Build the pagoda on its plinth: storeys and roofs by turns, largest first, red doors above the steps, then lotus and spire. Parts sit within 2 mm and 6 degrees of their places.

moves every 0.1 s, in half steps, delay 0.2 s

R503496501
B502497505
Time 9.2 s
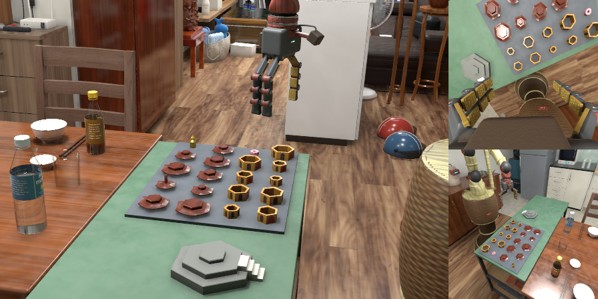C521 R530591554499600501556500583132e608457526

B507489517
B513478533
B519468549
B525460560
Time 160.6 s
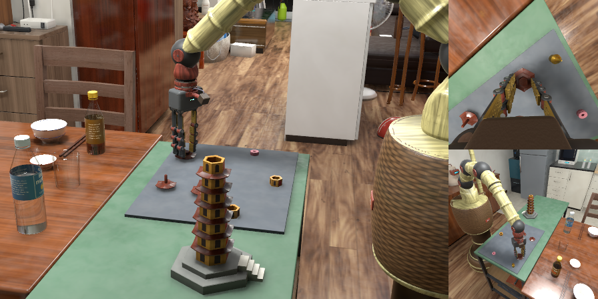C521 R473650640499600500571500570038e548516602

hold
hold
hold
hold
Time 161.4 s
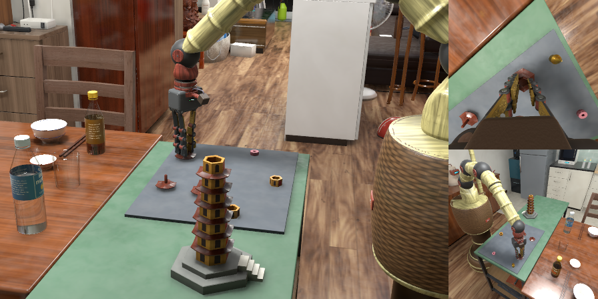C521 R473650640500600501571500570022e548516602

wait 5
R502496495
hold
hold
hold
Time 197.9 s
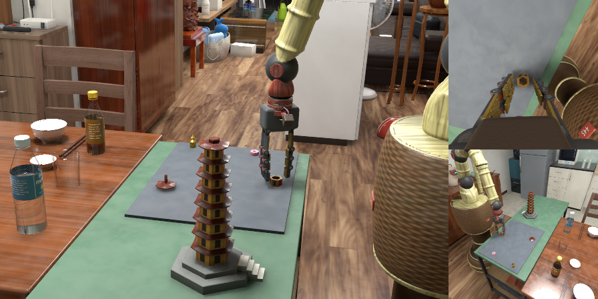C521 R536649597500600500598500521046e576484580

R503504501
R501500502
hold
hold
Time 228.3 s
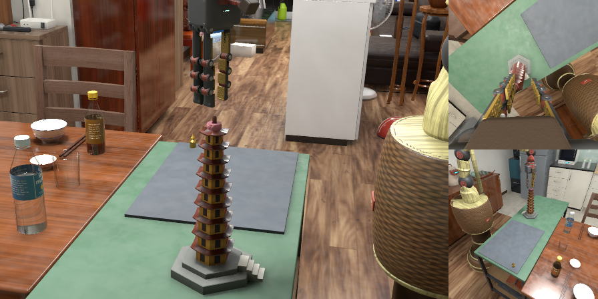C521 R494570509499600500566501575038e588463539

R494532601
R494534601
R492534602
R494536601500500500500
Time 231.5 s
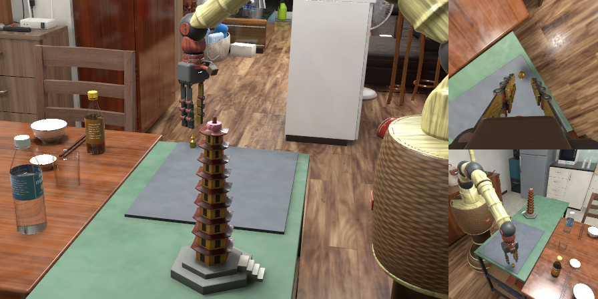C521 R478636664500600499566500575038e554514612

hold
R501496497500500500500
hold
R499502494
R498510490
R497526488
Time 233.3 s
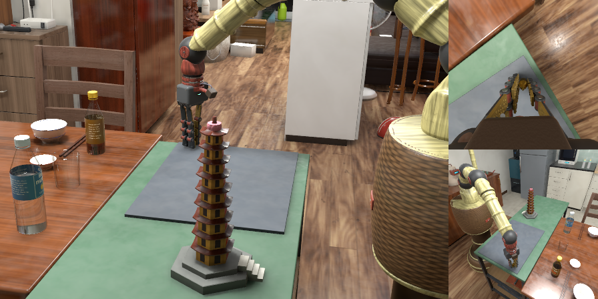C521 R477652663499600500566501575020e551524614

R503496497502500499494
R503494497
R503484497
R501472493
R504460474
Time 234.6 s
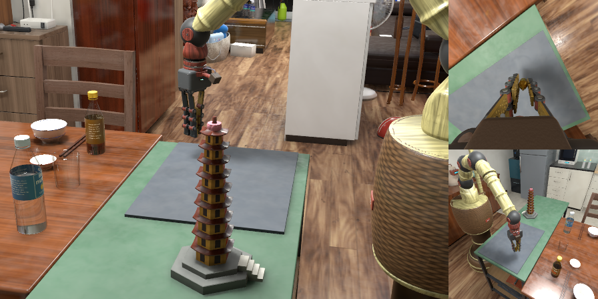C521 R480634638499600501566500575019e556501598

R511446399
R513448399
R513448399
R512446401
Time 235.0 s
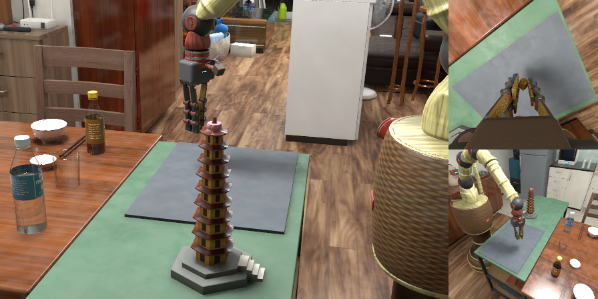C521 R482623617499600501566500575019e561489585

R512446401
R512448401
R512448401
R512446401
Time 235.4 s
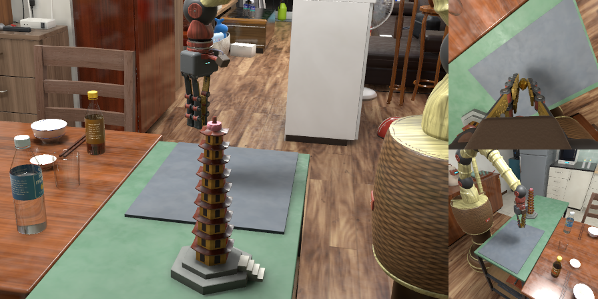C521 R484614598499600501566500575019e567480574

R512446401496500502500
R512446401
R512446401
R512446401
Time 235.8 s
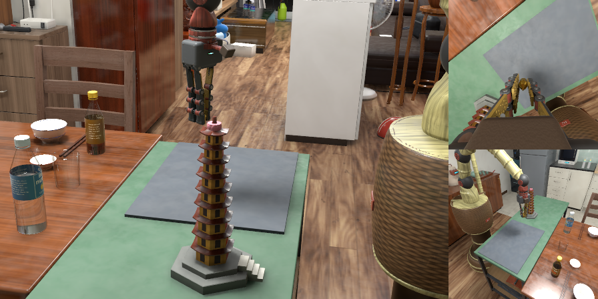C521 R487602574498600501566501575019e574473563

R512448401
R512448401
R512446401
R512446401
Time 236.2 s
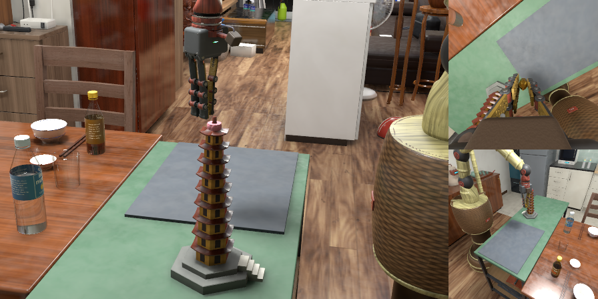C521 R489591553498600500566502575019e581467555

R512446401
R510448402
R510446402
R513450400
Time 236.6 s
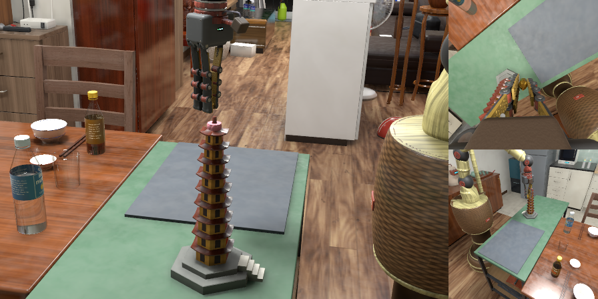C521 R491582534498600500566502575019e586464547

R513452400
R511460406
R510470417
R506486443
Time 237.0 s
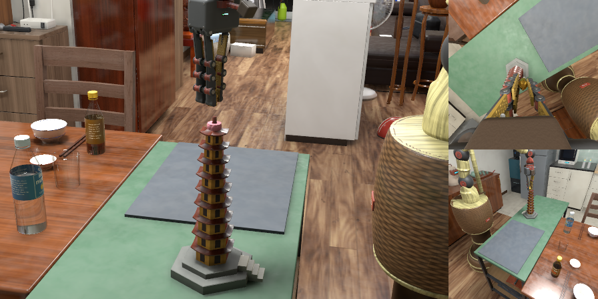C521 R494571510498600500566502575019e589463541

R504500470
R504502489
hold
hold
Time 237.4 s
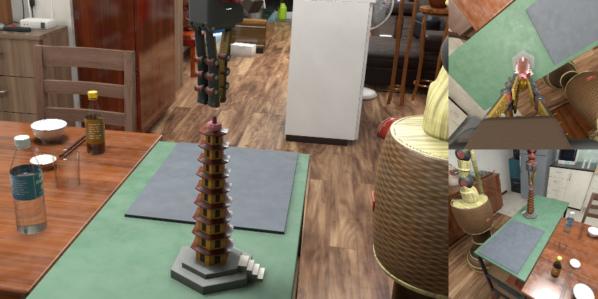C521 R495568497498600499566502575019e588463536

hold
hold
hold
hold
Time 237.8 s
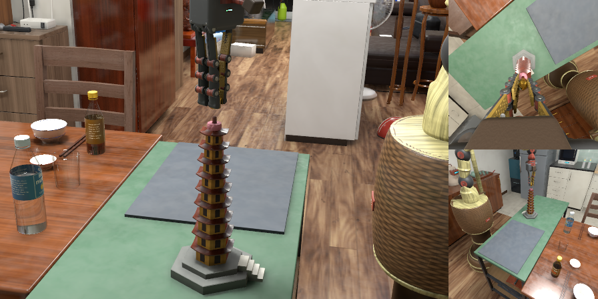C521 R495568496498600499566502575019e588463536

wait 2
R503508501
R501520502
R501522502
R503514501
R504510500
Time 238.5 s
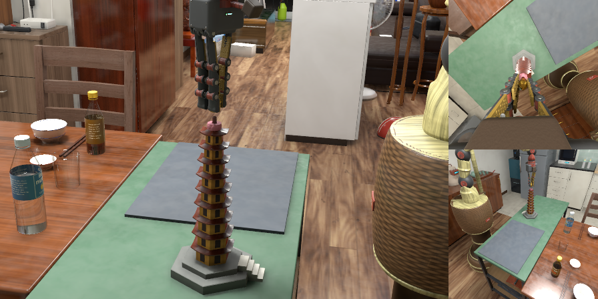C521 R495571496498600499566502575019e587464535

R505510502
R503508503
R503504503500500500512
R503500501
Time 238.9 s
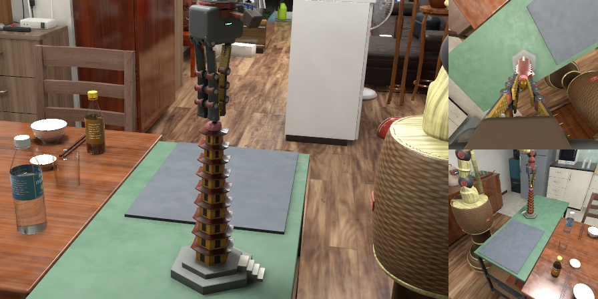C521 R495574496498600499566502575019e586465535

hold
hold
R503496503
hold
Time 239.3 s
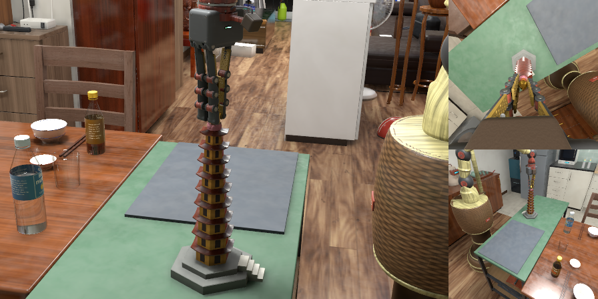C521 R495575496498600499566502575021e586465535

hold
hold
R503486501500500500540
R503474501500500500540
R503452501500500500540
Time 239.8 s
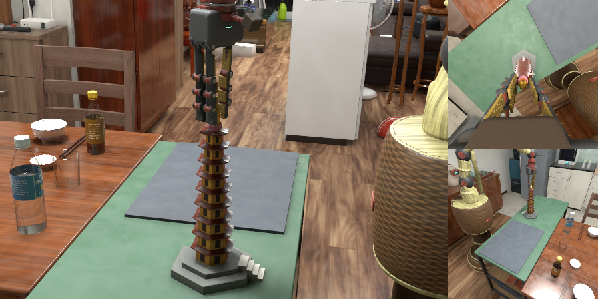C521 R495575496498600499566502575031e586465535

R503436503500500500540
R509430505498500501540
R521438508500500500540
R545450518500500500540
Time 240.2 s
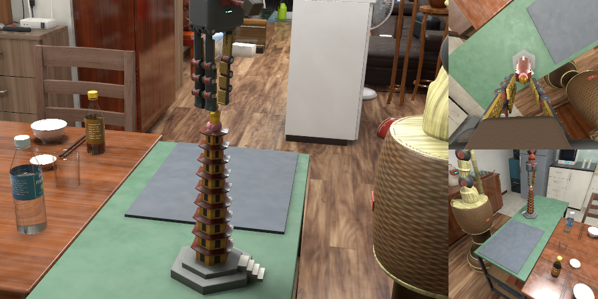C521 R495567496498600499566502575039e589463536

R568460527500500500540
R585472535500500500540
R595482537500500500537
R597492538
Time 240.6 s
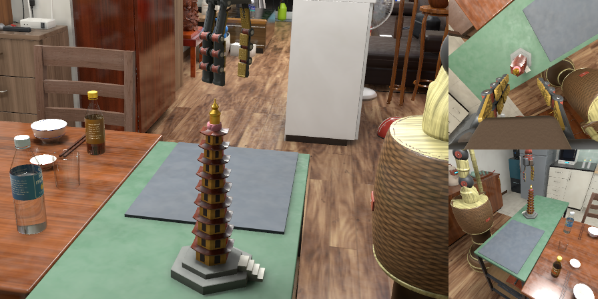C521 R503557499498600499566503575073e599458540

R595496537
R584498533
R571498528
R551498522
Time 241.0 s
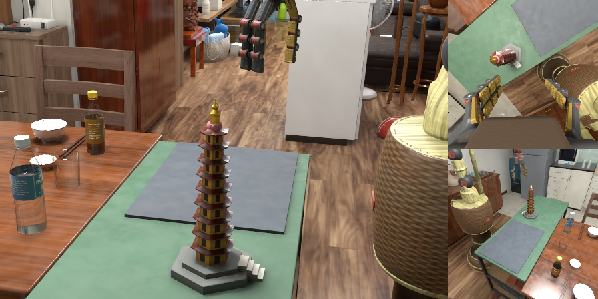C521 R521555506497600498566504575104e617453548

R532498514
R516498506
hold
hold
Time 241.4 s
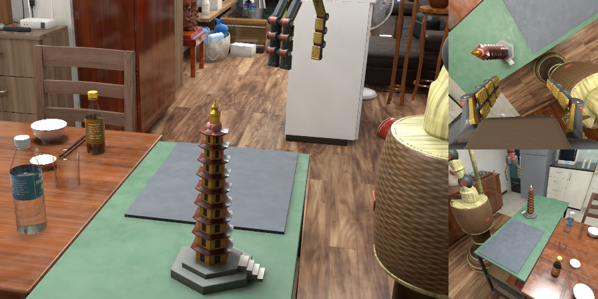C521 R534555512497600498566503575110e627452552

hold
hold
hold
hold
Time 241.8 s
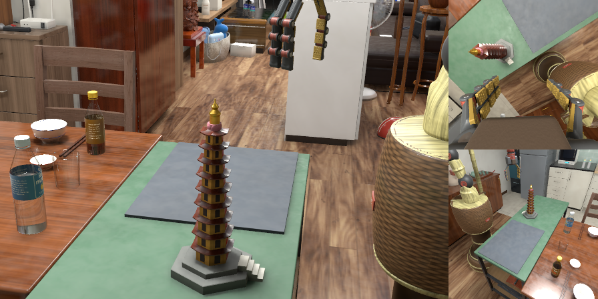C521 R535555511498600499566503575110e627451552

hold
hold
hold
hold
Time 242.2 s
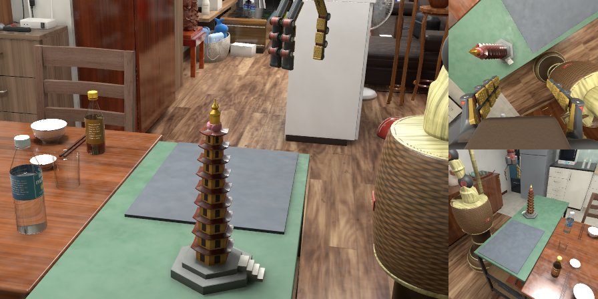C521 R535555512498600499566503575110e628451552

hold
hold
hold
hold
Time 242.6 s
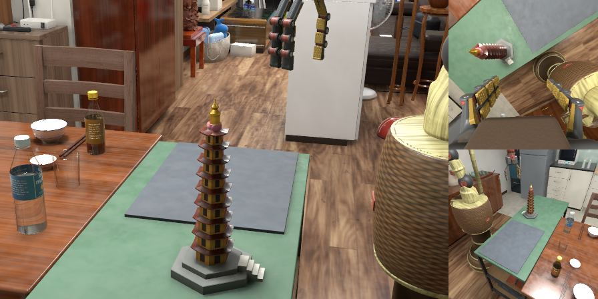C521 R535555511498600499566503575110e627451552

done
